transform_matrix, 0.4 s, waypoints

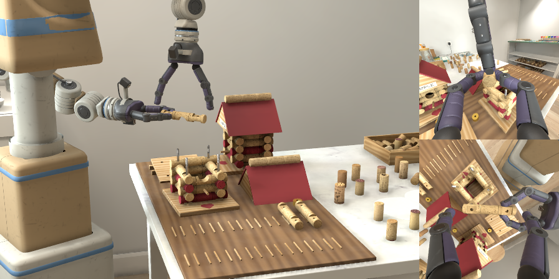R 350 -111 247, -14 -8 -99, -49 87 0, 126, tips 0 -73 147, 0 72 147. L 331 -75 208, 50 -87 0, -87 -50 0, 12, tips 0 15 146, 0 -14 146. Base. Camera -611 -1517 658, 57 77 -29, 80 -60 -1
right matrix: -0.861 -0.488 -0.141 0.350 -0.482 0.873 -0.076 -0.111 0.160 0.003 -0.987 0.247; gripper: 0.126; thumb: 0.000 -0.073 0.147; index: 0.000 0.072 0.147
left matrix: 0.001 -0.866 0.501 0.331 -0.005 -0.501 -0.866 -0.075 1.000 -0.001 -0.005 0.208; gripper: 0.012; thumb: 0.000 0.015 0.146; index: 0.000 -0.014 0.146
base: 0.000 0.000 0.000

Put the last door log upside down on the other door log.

right matrix: -0.857 -0.497 -0.136 0.350 -0.491 0.868 -0.077 -0.111 0.156 0.001 -0.988 0.215
left matrix: -0.007 -0.866 0.500 0.330 -0.009 -0.500 -0.866 -0.076 1.000 -0.011 -0.004 0.209; gripper: 0.000; thumb: 0.000 0.003 0.141; index: 0.000 0.004 0.138
